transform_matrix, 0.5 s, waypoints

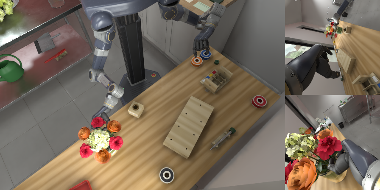R 571 -447 989, 91 -23 -35, -26 -97 -2, 4, tips 17 31 106, 19 56 108, 7 43 67, -10 40 60, -21 39 54. L 438 232 1109, 63 -16 -76, -6 97 -25, 48, tips 15 -4 125, 15 -90 126, 6 -44 74, -10 -41 66, -21 -39 60. Base. Camera 954 -324 1938, -45 15 -88, 42 90 -6
right matrix: 0.336 -0.256 0.906 0.571 -0.106 -0.966 -0.234 -0.447 0.936 -0.017 -0.352 0.989; gripper: 0.004; thumb: 0.017 0.031 0.106; index: 0.019 0.056 0.108; middle: 0.007 0.043 0.067; ring: -0.010 0.040 0.060; little: -0.021 0.039 0.054
left matrix: -0.773 -0.056 0.632 0.438 -0.200 0.967 -0.159 0.232 -0.602 -0.249 -0.759 1.109; gripper: 0.048; thumb: 0.015 -0.004 0.125; index: 0.015 -0.090 0.126; middle: 0.006 -0.044 0.074; ring: -0.010 -0.041 0.066; little: -0.021 -0.039 0.060
base: 0.000 0.000 0.000

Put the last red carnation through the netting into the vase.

right matrix: 0.337 -0.257 0.906 0.571 -0.105 -0.966 -0.235 -0.447 0.936 -0.016 -0.353 0.989; gripper: 0.018; thumb: 0.016 0.023 0.107; index: 0.017 0.069 0.108; middle: 0.006 0.043 0.073; ring: -0.010 0.040 0.063; little: -0.021 0.038 0.058
left matrix: -0.773 -0.056 0.632 0.438 -0.201 0.967 -0.160 0.232 -0.602 -0.250 -0.759 1.109; little: -0.021 -0.039 0.059
